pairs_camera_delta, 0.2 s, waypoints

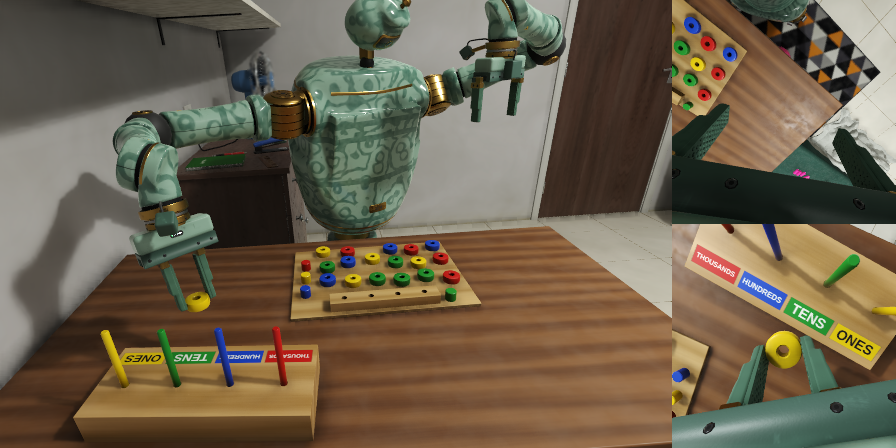R -223 114 595, 24 94 23, -77 33 -55, 35. L 370 -258 876, 6 91 42, 87 -25 42, 110. Camera 477, -5 -91 -42

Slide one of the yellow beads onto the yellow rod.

R: position x=-49 y=-13 z=-42 rotation rx=+0.8 ry=+11.1 rz=+5.6 grip=-35 | L: position x=+0 y=+0 z=+0 rotation rx=+0.0 ry=-0.1 rz=+0.0
